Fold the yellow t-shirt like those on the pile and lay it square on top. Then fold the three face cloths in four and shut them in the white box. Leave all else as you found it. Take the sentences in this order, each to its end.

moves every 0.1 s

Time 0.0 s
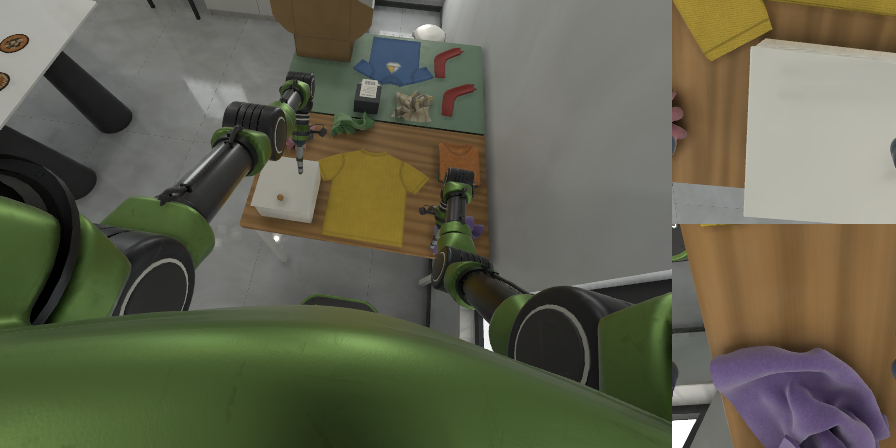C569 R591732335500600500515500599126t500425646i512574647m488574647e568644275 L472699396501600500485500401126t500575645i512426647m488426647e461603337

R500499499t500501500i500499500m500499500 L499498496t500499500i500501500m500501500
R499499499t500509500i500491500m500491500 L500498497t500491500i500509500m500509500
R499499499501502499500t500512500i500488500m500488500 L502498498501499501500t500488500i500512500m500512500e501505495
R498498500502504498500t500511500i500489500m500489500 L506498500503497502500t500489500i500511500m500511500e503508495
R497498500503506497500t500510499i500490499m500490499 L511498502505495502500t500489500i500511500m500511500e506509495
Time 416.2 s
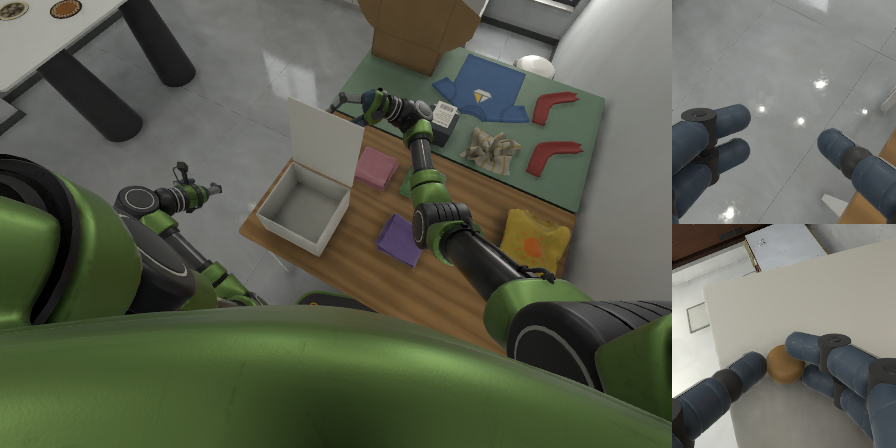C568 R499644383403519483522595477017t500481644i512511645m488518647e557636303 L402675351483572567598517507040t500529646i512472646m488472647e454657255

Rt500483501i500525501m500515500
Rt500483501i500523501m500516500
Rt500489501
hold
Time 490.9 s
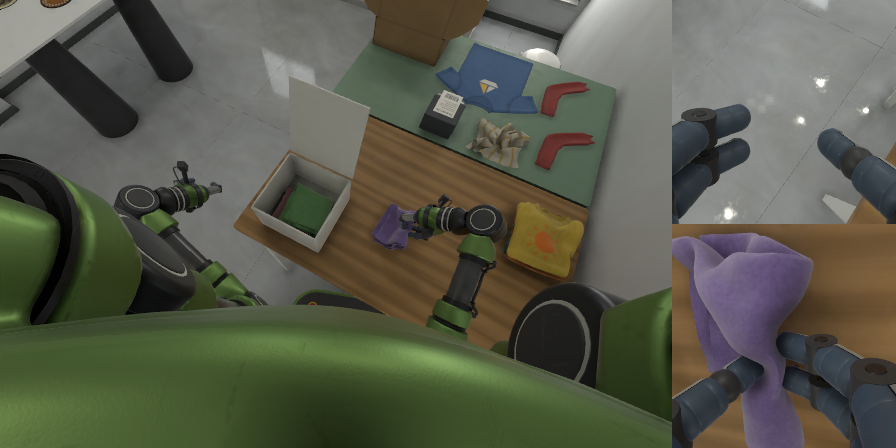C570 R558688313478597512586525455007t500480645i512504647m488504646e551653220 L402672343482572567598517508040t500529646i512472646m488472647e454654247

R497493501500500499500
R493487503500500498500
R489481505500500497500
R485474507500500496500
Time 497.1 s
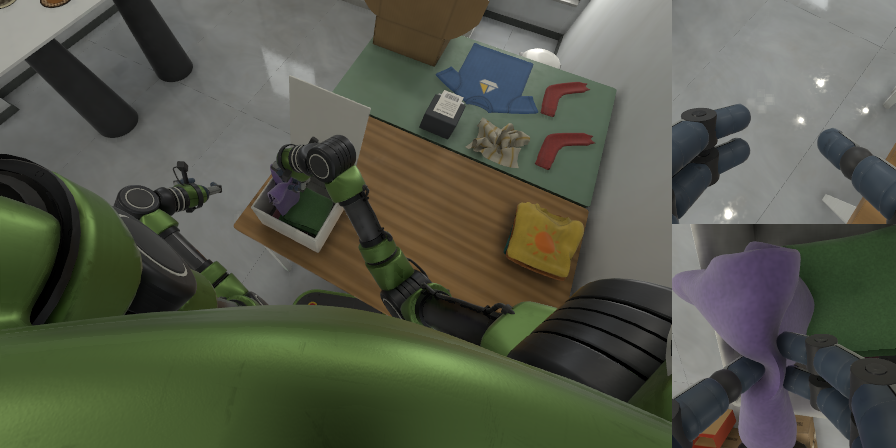C570 R471659336476596513585527455007t500480645i512504647m488504646e543650258 L402672343483572567598517508040t500529646i512472646m488472647e454654247

R514510492
R514511492500500500500
R513512492499500499500
R512512493499500498500
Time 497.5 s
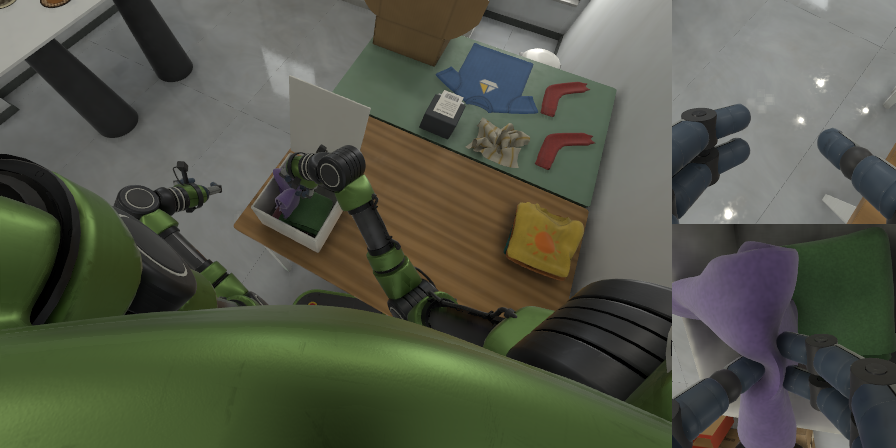C570 R476663334476596513585527455007t500480645i512504647m488504646e546652253 L402672343483572567598517508040t500529646i512472646m488472647e454654247

R511513493499500498500
R511514494499500498500
R510514494499500498500
R510515494499500498500
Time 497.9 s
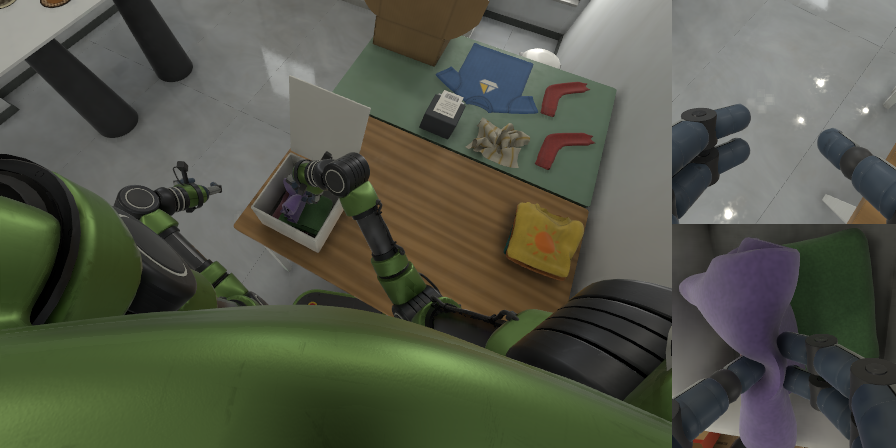C570 R480668332479597511586524455007t500480644i512504647m488504646e549653250 L402672343483572567598517508040t500529646i512472646m488472647e454654247

R509515494499500498500
R508516495499500498500
R507516496499500498500
R506517496499500498500
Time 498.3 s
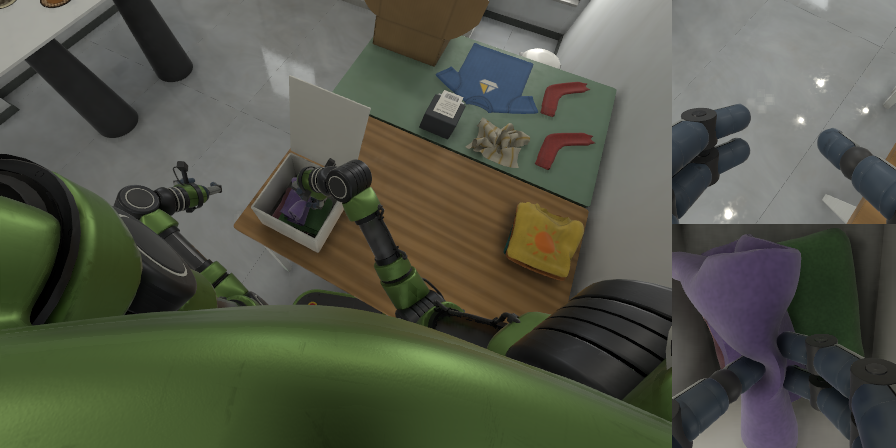C570 R482674330481598510586521454007t500480644i512504647m488504646e550653248 L402672343483572567598517508040t500529646i512472646m488472647e454654247

R505514497
R504512497500500499500
R503508498
R502506498
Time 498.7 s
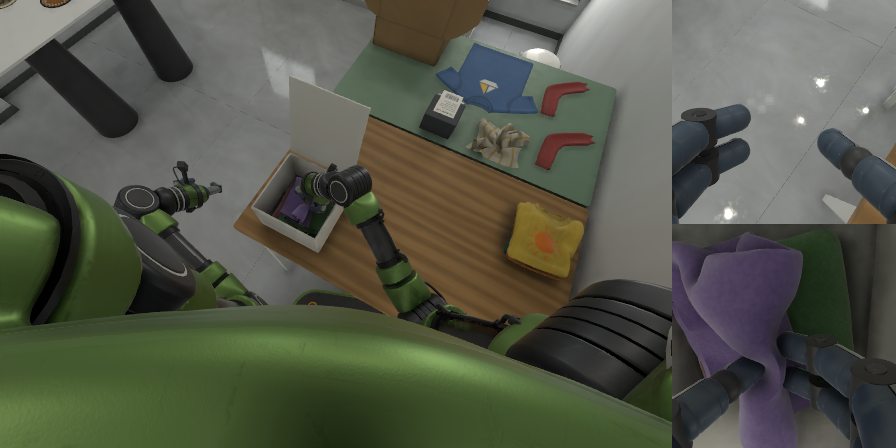C570 R484679330483598509587520454007t500480644i512504647m488504646e551654246 L402672343483572567598517508040t500529646i512472646m488472647e454654247

hold
hold
hold
R500499499498500496500t500531484i500475485m500476486
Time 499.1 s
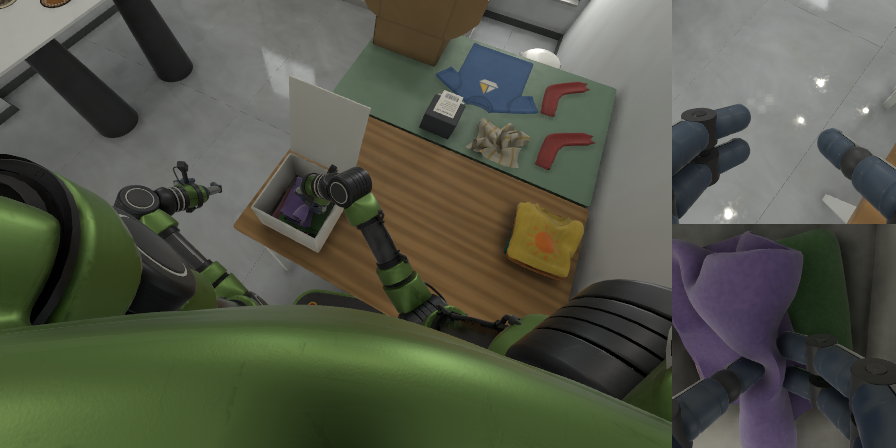C570 R484680330483598509587519454007t500480644i512504647m488504646e552654246 L402672343483572567598517508040t500529646i512472646m488472647e454654247

R501498499496500493500t500523489i500485490m500486491
R502496499494500490500t500508498i500504498m500504498
R503496498494500488500t500496501i500517500m500517500
R503496497494500487500t500494502i500518500m500518500
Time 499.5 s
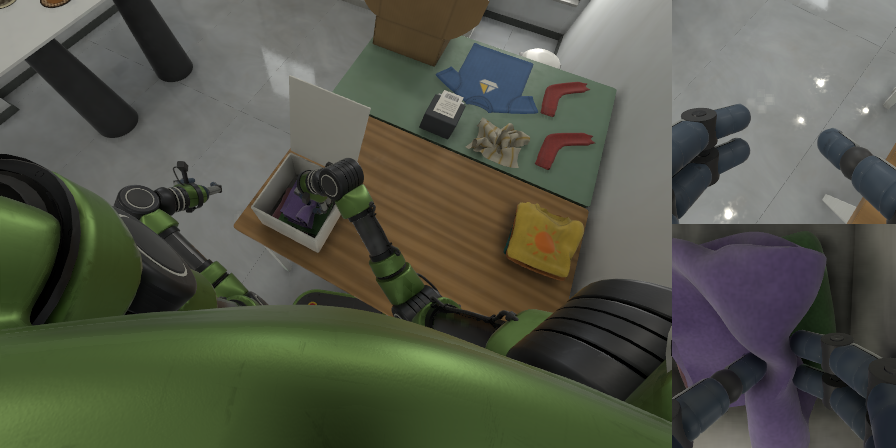C570 R485679329495600503588505454018t500480645i512515647m488515646e548653250 L402672343483572567598517508040t500529646i512472646m488472647e454654247

R503496497494500487500t500493502i500516499m500516500
R504495498493500488500i500509499m500509500
R504496497493500488500t500499500i500502500m500502500
R503496498494500489500i500498500m500498500
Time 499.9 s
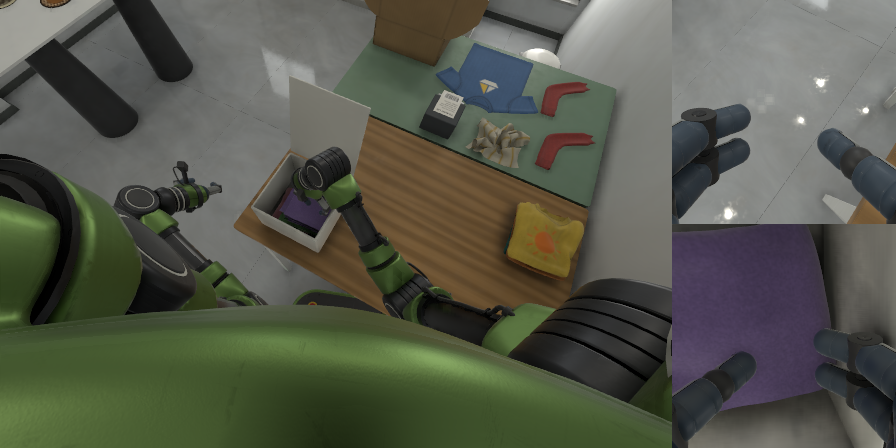C570 R486678328510599495588488454034t500475646i512526646m488526647e543651257 L402672343483572567598517508040t500529646i512472646m488472647e454654247

R503497498495500491500
R502497498497500494500
R502498498498500496500
hold
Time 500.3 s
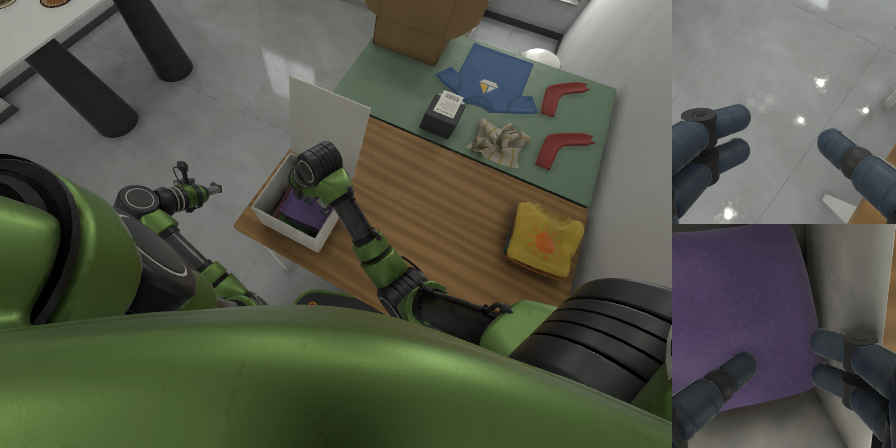C568 R488676335518598491587480454032t500475646i512524646m488524647e541649267 L403672350483572567598517508040t500529646i512472646m488472647e456653254

hold
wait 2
R501497499t500493500i500507500m500507500
R501493499501500501500
R502487499502500503500
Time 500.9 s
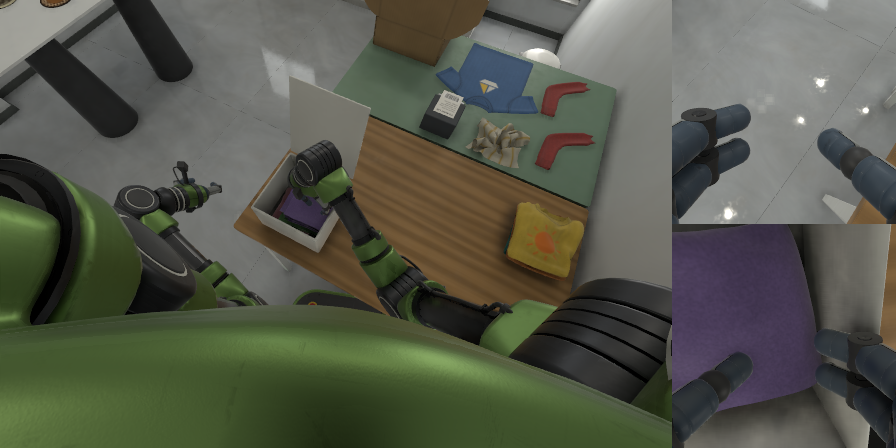C568 R488675335518598491587480454040t500471646i512528647m488528647e541648267 L403672350483572567598517508040t500529646i512472646m488472647e455653254

R504481498502500504500m500503500
R509475498504500506500
R514471497505500508500
R524473494507500508500
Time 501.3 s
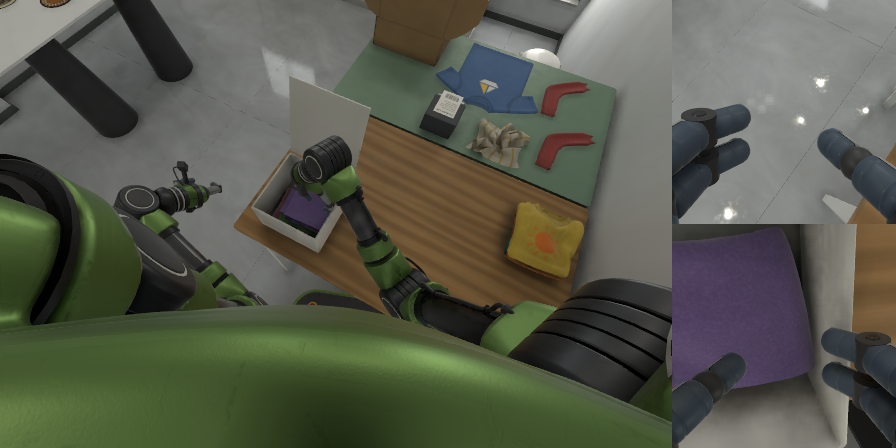C568 R491668335511599495588488454045t500468646i512531647m488530647e543649266 L403672350483572567598517508040t500529646i512472646m488472647e456653254

R531477492507500508500
R536483493506500507500
R536486497504500506500
R537489502502500506500
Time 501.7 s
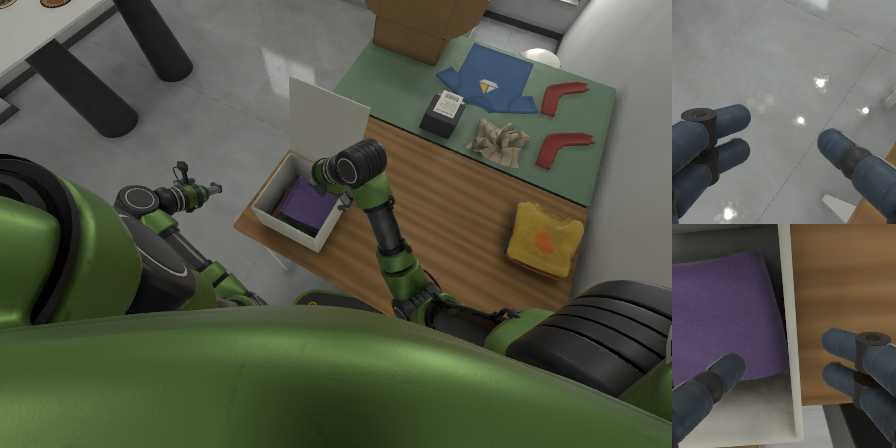C570 R500662326502600502588500453045t500468646i512531647m488531647e549652252 L402672343483572567598517508040t500529646i512472646m488472647e454654247

R538491506500500506500
R541492506498499507500
R543491505497499507500
R543490503497498509500
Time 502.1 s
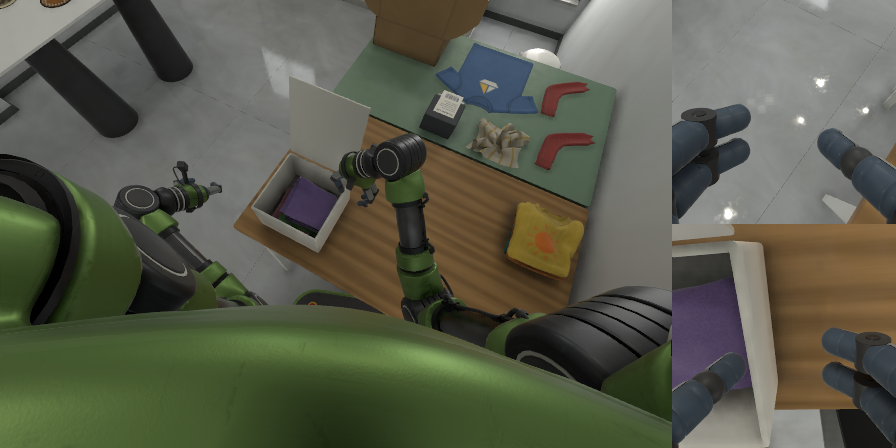C570 R514659328493600501588507454045t500468646i512531647m488531647e553653251 L402672343483572567598517508040t500529646i512472646m488472647e454654247

R541490502498498510500
R535489501499497511500
R528489502501497511500
R522489504502497511500
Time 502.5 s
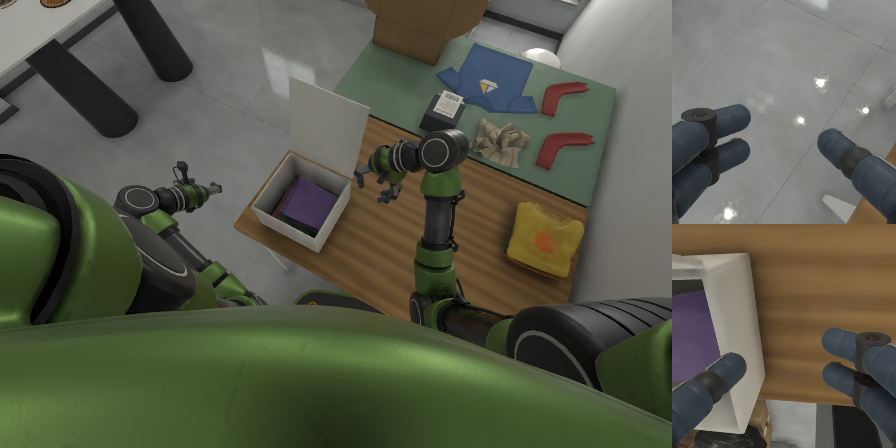C570 R526655329480598500588518456045t500468646i512531647m488531647e557653251 L402672343483572567598517508040t500529646i512472646m488472647e454654247

R518489507502497511500
R517490511501498512500
R518491515500498512500
R518492518500499512500
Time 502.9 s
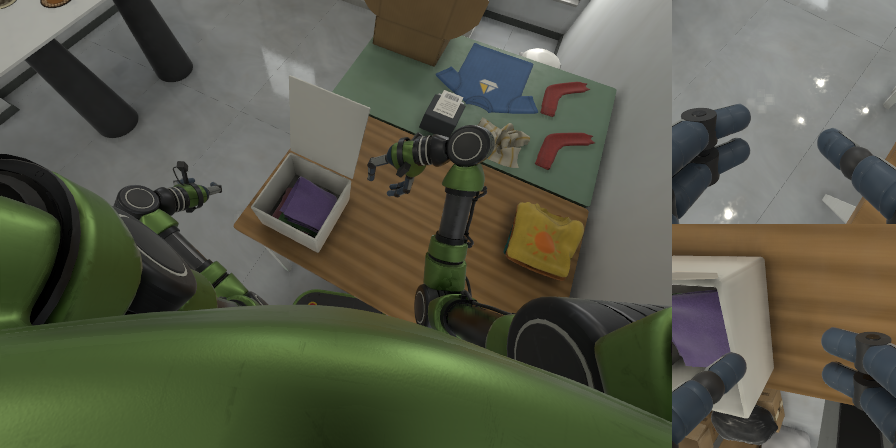C570 R532651333466594500586531459045t500468646i512531647m488531647e560652255 L402672343483572567598517508040t500529646i512472646m488472647e454654247

R518492520499499513500
R518491522499498513500
R518490522499498513500
R517489522500498513500
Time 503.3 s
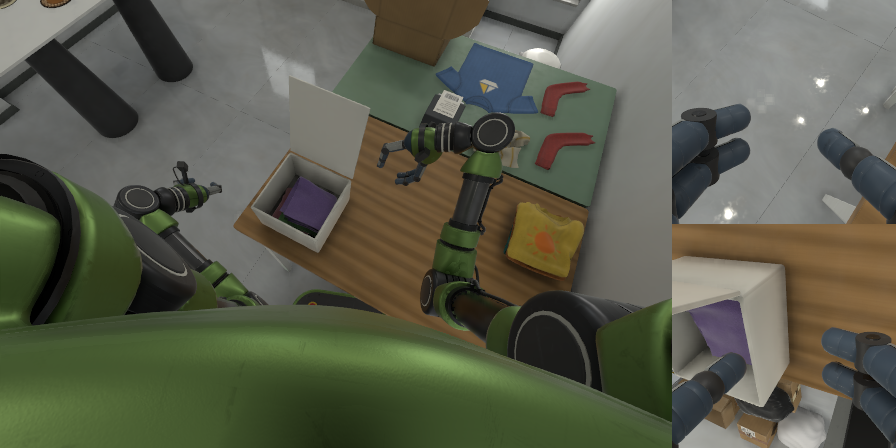C570 R538648341452587498581544461045t500468646i512531647m488531647e563650262 L402672343483572567598517508040t500529646i512472646m488472647e454654247

R514490521500497513500
R510489520500496513500
R506489519500495513500
R501489517500495513500
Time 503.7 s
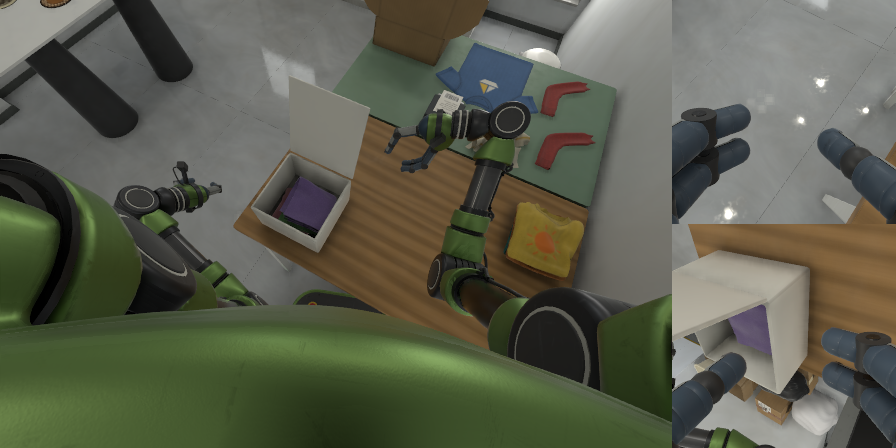C570 R542644348438579495574556464045t500468646i512531647m488531647e567647270 L402672342482572567598517508040t500529646i512472646m488472647e454654247

R497489516501495513500
R494489516501495513500
R493490517501495513500
R493490518500496513500
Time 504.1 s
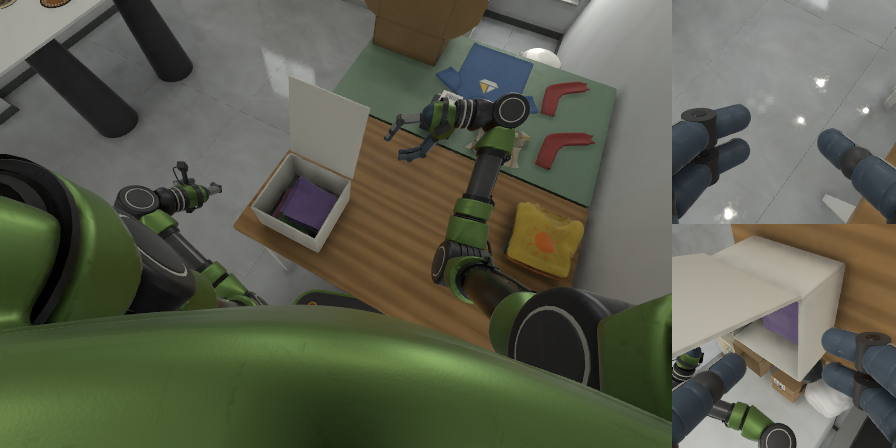C570 R540640354427568492567568469045t500468646i512531647m488531647e569644276 L402672342482572567598517508040t500529646i512472646m488472647e454654246

R493490518500496513500
R493490519500497513500
R492490519500498513500
R492491520499498513500
